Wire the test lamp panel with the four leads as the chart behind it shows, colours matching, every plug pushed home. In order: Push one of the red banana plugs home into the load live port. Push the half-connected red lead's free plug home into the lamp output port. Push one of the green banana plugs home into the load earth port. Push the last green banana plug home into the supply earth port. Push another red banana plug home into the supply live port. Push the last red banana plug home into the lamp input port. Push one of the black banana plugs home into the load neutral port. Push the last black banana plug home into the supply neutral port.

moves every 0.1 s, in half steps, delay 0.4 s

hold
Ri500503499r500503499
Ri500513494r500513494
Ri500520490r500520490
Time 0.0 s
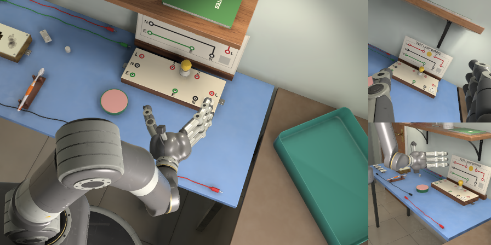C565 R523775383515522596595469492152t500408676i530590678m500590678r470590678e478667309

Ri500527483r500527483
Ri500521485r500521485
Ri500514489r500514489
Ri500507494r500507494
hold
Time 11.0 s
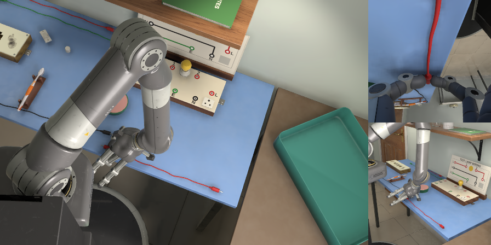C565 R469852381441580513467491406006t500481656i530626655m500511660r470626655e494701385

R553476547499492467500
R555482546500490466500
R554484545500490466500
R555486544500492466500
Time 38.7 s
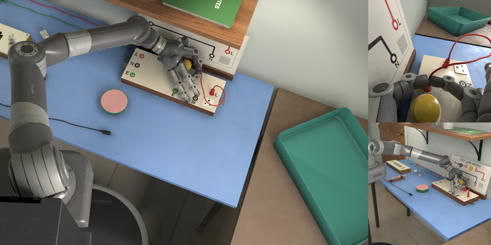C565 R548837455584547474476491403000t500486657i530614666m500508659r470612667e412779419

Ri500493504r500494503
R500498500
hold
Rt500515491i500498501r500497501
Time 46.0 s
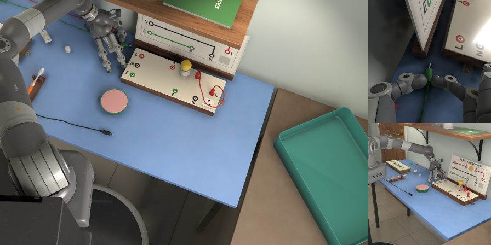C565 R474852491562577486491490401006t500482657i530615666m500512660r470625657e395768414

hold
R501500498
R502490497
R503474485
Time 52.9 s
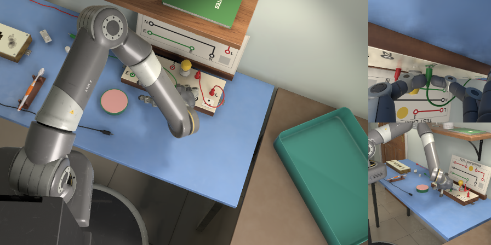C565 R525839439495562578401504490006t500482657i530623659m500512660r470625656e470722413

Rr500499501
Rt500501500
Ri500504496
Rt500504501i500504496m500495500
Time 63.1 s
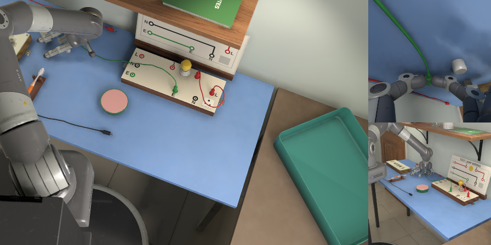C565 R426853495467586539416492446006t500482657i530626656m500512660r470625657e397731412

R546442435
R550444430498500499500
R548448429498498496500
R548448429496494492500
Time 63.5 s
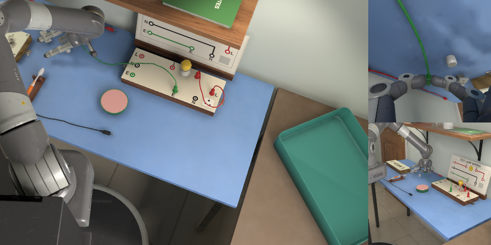C565 R430845490467586539416492446006t500482657i530626656m500512660r470625657e397723410

R551448428494492491500
R553450428494492488500e510450465
R553452428493492485500e504456463
R551452428492490484500
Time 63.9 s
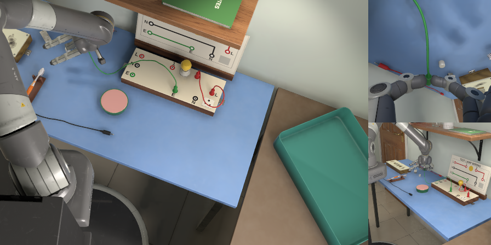C565 R440832475469587538416493446006t500482657i530626656m500512660r470625657e400709404

R552454429493488483500
R554456430492488480500
R553456432489486478500
R553456435488484475500
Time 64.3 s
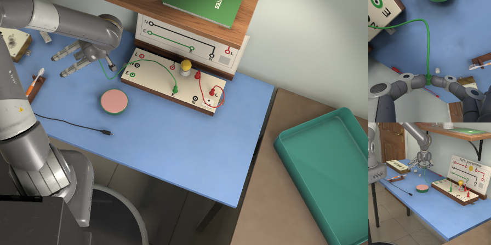C565 R451821458474591533419499441006t500482657i530626656m500512660r470625656e402697396

R552460436488484475500
R550464440490484473500
R548466446489484470500
R545468451489484470500
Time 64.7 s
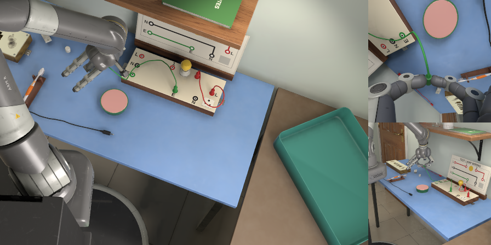C565 R462811442485595526425507434006t500482657i530626656m500512660r470625656e403687386

R543474457489482470500
R540478460487482469500
R536482467487482469500
R533486474487482469500
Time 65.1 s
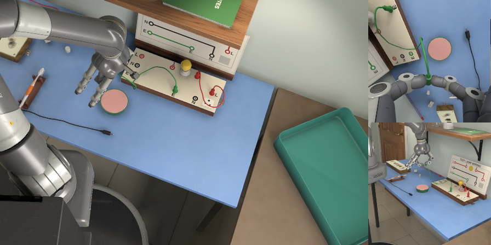C565 R474803428501598518436515424006t500482657i530626656m500512660r470625656e398682377

R531490477487482469500
R527492482489482470500
R524496487489484470500
R522500493489484470500
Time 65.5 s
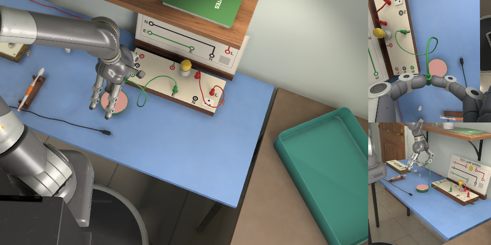C565 R482798420518598512450520416006t500482657i530626656m500512660r470625656e390684372

R517504500489482470500
R515508503489482470500
R511512508490482469500
R510518514491482471500
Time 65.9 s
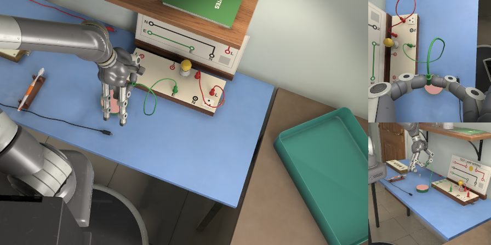C565 R489796415541591507469521407006t500482657i530626656m500512660r470625656e380691371

R504522522491482471500
R501526530489482470500
R497534539489482470500
R493540549491482471500
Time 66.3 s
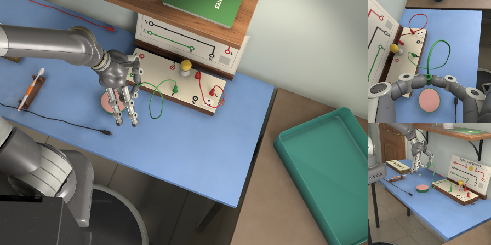C565 R493797415557582507485519403006t500482657i530626656m500512660r470625656e370702371

R490548559491484474500
R484556567492486477500
R479562571495488482500e482622505
R478564573496490488500
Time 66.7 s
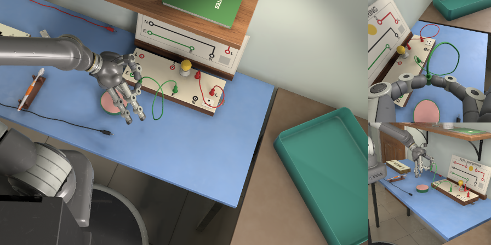C565 R494803422575566510504511401006t500482657i530626656m500512660r470625656e361720374

R477562572
R477560567498498499500
R484554550500498500500
R490546532
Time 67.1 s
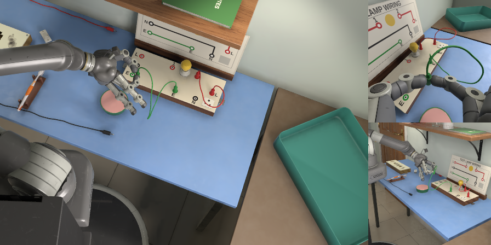C565 R491815437584552515516503401006t500482657i530626656m500512660r470625656e354749376

R494534515
R498524503
R500512500
hold
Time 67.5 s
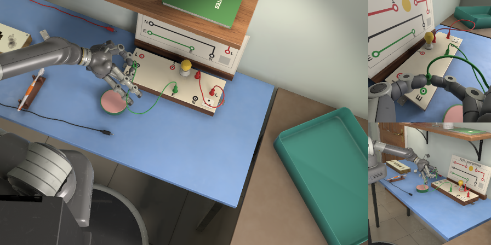C565 R487829451585550516518500402006t500482657i530626656m500512660r470625656e355769378

hold
hold
R501506498
R500514497500500497500
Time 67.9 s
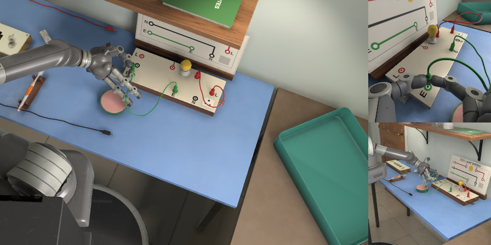C565 R486834453585550516518501402006t500482657i530626656m500512660r470626656e356773378

R501514498
R500510500
R500508500
R500508500
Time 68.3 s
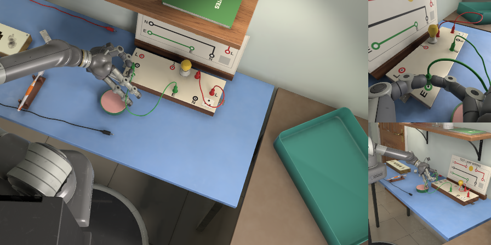C565 R486835453585550516518501402006t500482657i530626656m500512660r470626656e356773378

hold
hold
hold
R501504498
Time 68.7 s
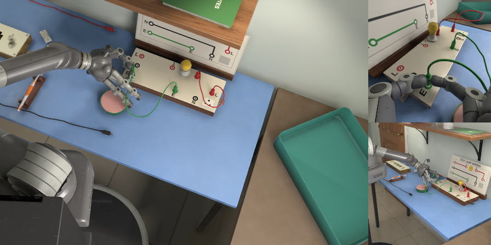C565 R486837453586549516518500402006t500482657i530626656m500512660r470626656e356776378

R501508498
R500510500
hold
R501504498
hold
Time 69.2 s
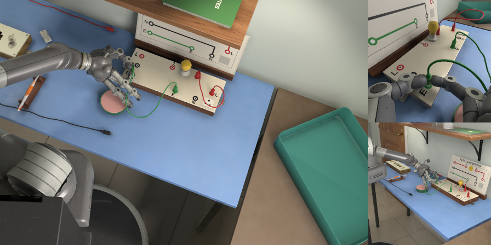C565 R486838453586549516519501402006t500482657i530626656m500512660r470626656e357777378

hold
Rt500499501i500499501m500506500r500499500
R501498498m500507500
R500492500m500507500r500501499
R502484501t500499501m500504500r500505496
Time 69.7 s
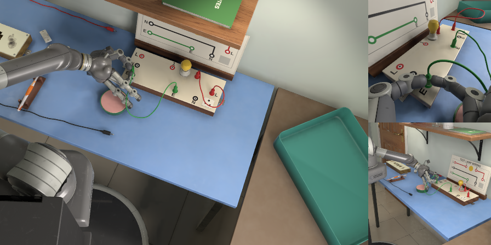C565 R486839453586549517519501402006t500482657i530626656m500512660r470626656e357778377

R502480501m500499500r500505496
R504480501r500502498
R502488501
hold
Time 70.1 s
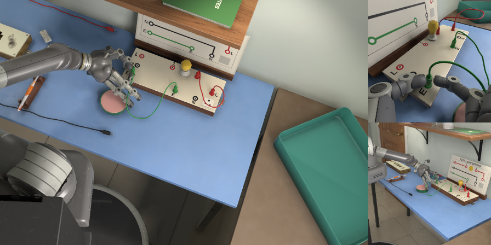C565 R486838453586549516519500402013t500481658i530625657m500518660r470622660e357777378

Rr500502498
hold
Rt500504500m500496500r500502498
R502500501t500505500m500495500
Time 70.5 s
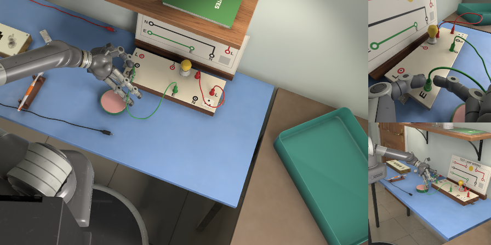C565 R486835453586549516518500402012t500481658i530625657m500517660r470623659e356774378

R503500502t500505500m500495500
Rt500505500m500495500
R503502500t500504500m500495500
Rt500504500m500495500
R502506501t500502498i500499501m500495497
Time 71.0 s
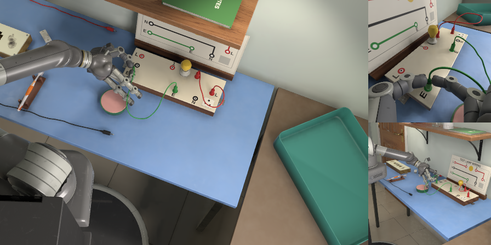C565 R487835453586549516518500402005t500484658i530625657m500513660r470622660e356774378

R503518500t500504497i500496503m500494496r500501499
R502532497i500495504m500493496r500499500
R500536497t500505497i500494505m500492496r500499501
R501538496i500494505
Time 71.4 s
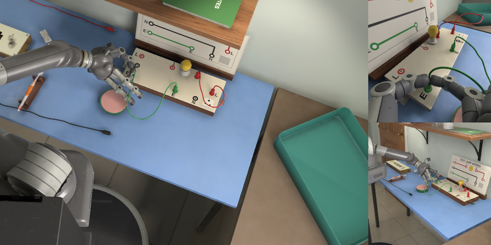C565 R487835453586549516519501402000t500487659i530625657m500510661r470622660e357775379

R502536494t500506498i500494504m500491496r500501499
R502532494i500495503m500490496r500499500
R501520496t500507498i500496502
R501508498i500498502m500489495r500496503
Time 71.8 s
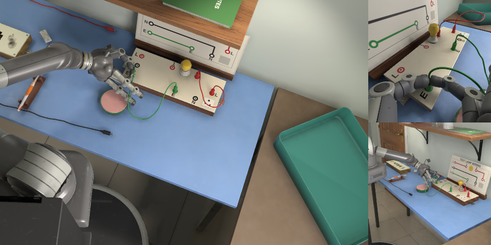C565 R487837453586548517519501402000t500487657i530619662m500510659r470618663e357777378

R501500498t500508497i500498502m500488494r500493505
R501496498
R501496498t500509496i500497502m500487493r500495504
Ri500495503m500486492r500495503
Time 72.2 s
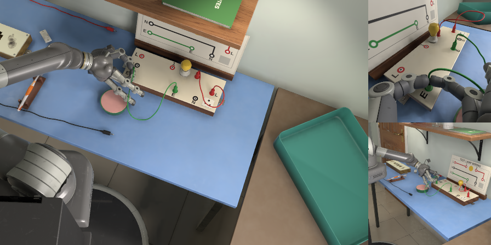C565 R487837453586549517519501402000t500487657i530612666m500510660r470617663e357777378

Rt500508496i500493504m500488493r500493504
Rt500508495i500492505m500487492
Ri500492505m500488493r500492504
R501498498i500492504r500492504
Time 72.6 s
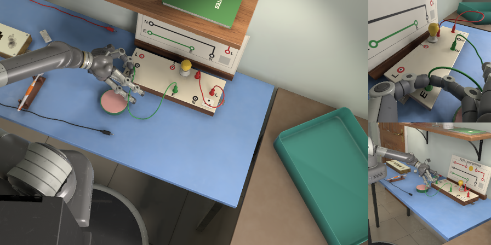C565 R487837453586549516519501402000t500487658i530610668m500509660r470611668e357776378

Ri500495502m500487492r500492504
Rt500510494i500497501m500484490
Rt500511493i500498501m500482489
Rt500512493m500481488
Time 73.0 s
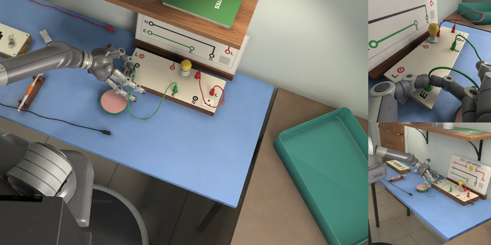C565 R487837453586549516519500402000t500487658i530601674m500509660r470602673e357776378

R501500498t500506495i500505498m500489492r500506497
Rt500494498i500517491m500506497r500517491
Rt500483500i500522486m500518499r500522487
R496498499t500481502i500520486m500521501r500518488
R475492497t500485502r500511491
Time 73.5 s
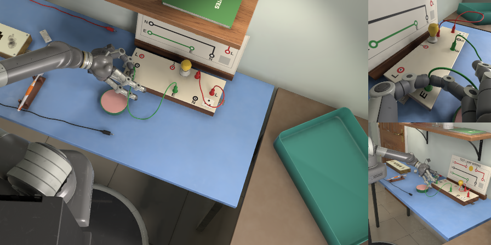C565 R487837453586549516519501402000t500487658i530596676m500509661r470596676e357776378

R449484496t500493501i500508493m500507501r500508493
R425478506500498500500m500502500
R412476524499496502500t500499500e479488461
R415478545495492504500t500500499i500504497
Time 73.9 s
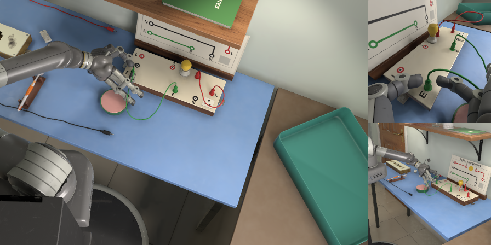C565 R487836453586549516518500402025t500475658i530617663m500523659r470617664e357776378

R426478563492486504500
R453480577490478508500i500502498
R478482590488472511500
R495490594486468512500
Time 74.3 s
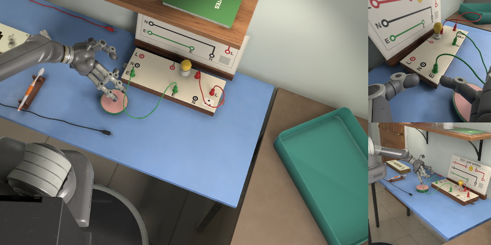C565 R472832455585550518520500402038t500468659i530622660m500530660r470624657e351774369

R501496596486466512500
R506506599488468511500
R510520600489472509500
R514536595490476510500
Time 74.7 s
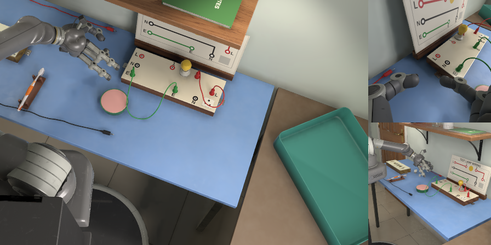C565 R460827475577557528538493408038t500468658i530625657m500530660r470624657e353764374

R513548585493478510500
R511552554497486505500
R506550523
R499534504
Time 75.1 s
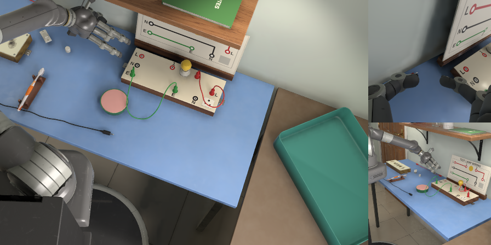C565 R462830497566566537558488419038t500468658i530625657m500530660r470624657e364750391

R500514500500498503500
hold
hold
R500510503
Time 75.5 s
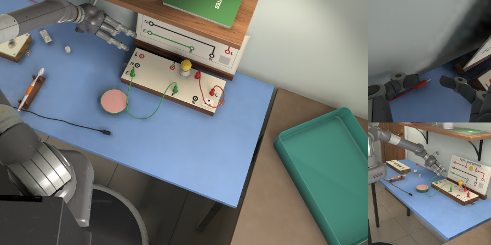C565 R463841507561569540564487424038t500468658i530625657m500530660r470624657e375752402

R503520507
R504530508501500498500
R504534508
R501528506
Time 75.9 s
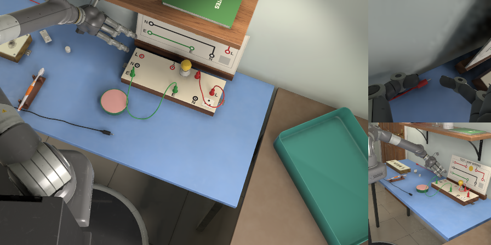C565 R463842507560569540565488425038t500468658i530625657m500530660r470624657e375752402

R500522503
R500514500
R500508497
R495504489
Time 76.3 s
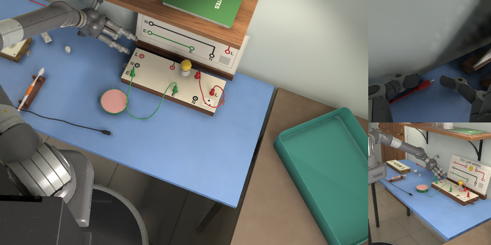C565 R464848509560569541565488425038t500468658i530625657m500530660r470624657e377758404

R491502479
R487500469
R484500464
R482500460
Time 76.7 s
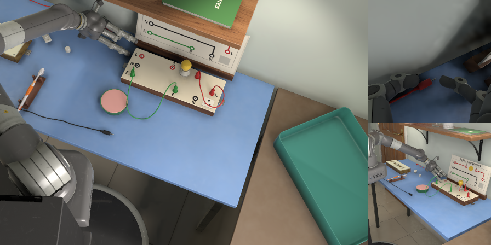C565 R464851508560569541565488425038t500468658i530625657m500530660r470624657e377761404

R482498460
R487500469
R492498480
R496478492499506502500
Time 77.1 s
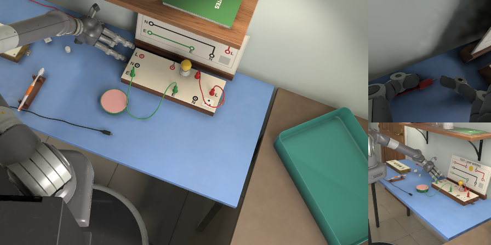C565 R461851501560569541565488425038t500468658i530625657m500530660r470624657e373758400

R498460503499512502500
R499464504499520502500e500508500
R494478501499528504500e502522504
R493484500499534504500
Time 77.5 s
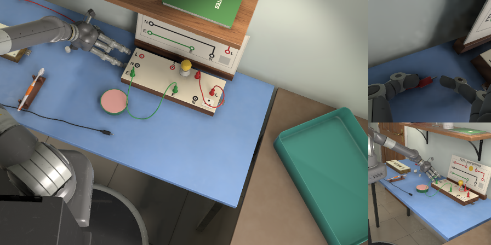C565 R458851495560569541565488425038t500468658i530625657m500530660r470624657e368755396

R492488497499534504500
R494492498499534504500
R494492498499534504500
R494496498498532506500
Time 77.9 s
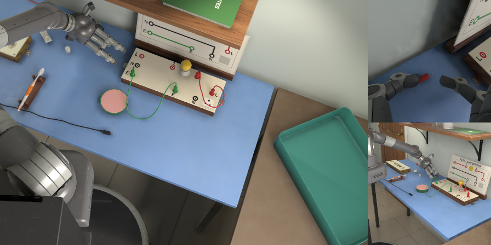C565 R457843496564571529551490414038t500468658i530625657m500530660r470624657e368756395

R496498499498532506500
R496500499499534504500
R496502499499534504500
R494504501498532506500
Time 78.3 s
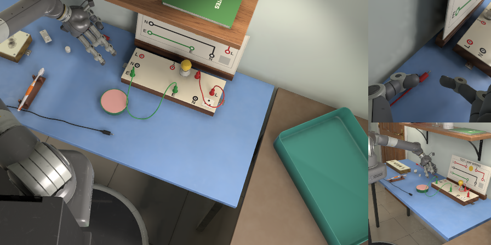C565 R455842495567573512527491404038t500468658i530625657m500530660r470624657e371762399

R497504500498532506500
R497504500499526504500
R497502500499518504500
hold
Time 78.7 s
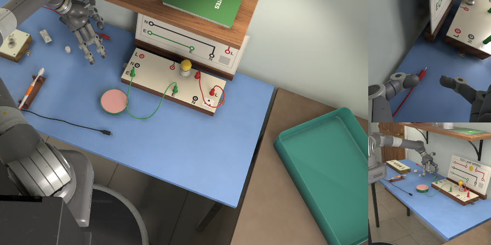C565 R454842494566575494501491400038t500468658i530625657m500530660r470624657e380765406

R501500498500502500500
hold
R500500500
R500502503t500504500m500496500
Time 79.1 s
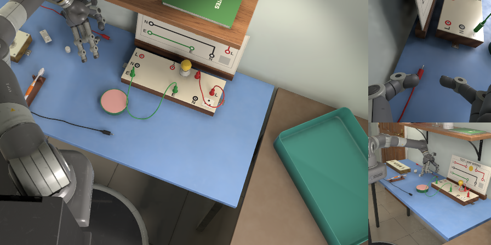C565 R453842494561577482484490402038t500468658i530625657m500530660r470624657e390766412

R505508506500492500500t500504499i500498502m500494498r500498501
R511516512500484500500t500503500i500500499m500497500r500500499
R513526519500478500500t500504499i500498502m500494498r500499501
R515532520500476503500t500508497i500494505m500487495r500496503
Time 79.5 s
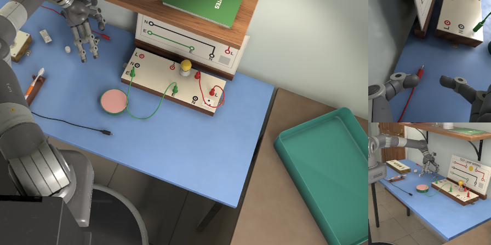C565 R453843494561577482484490402038t500468658i530625657m500530660r470624657e390766412

R511530512502484501500t500500499i500501500m500498500r500501500
R504522505t500499501m500505502
R499518502500498500500t500497502
R500514500i500502498
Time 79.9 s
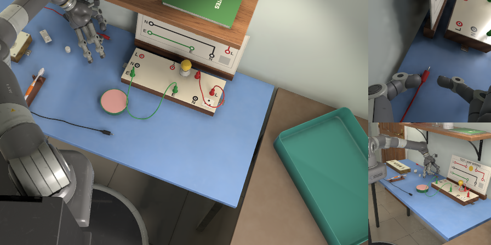C565 R456847497563577490497490401027t500473657i530624658m500523659r470624658e390768412

Rm500502501
hold
hold
Rr500502498
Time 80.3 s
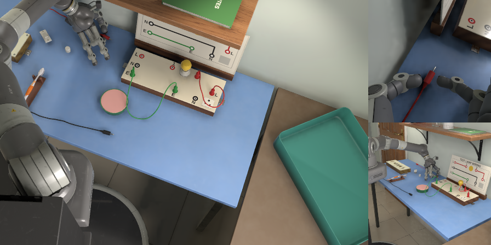C565 R457852499563577493501490401027t500473657i530623658m500524659r470625657e390770411

Rt500504501m500496500r500500499
R500506500t500505501m500495500
R500510500m500495500
Rt500503500m500495500r500501499
Rt500502500m500495500
Rt500502500m500495500
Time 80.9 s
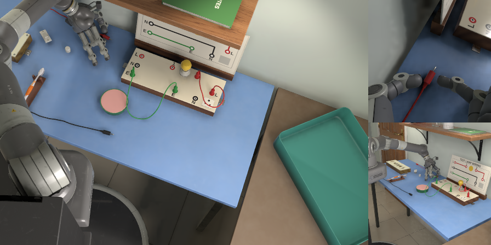C565 R457852499563578493502490400026t500474658i530624657m500524660r470624658e390770411

Rt500503501m500495500
Rt500503501m500495500
Rt500504501m500495500
Rt500501499i500499501m500496498
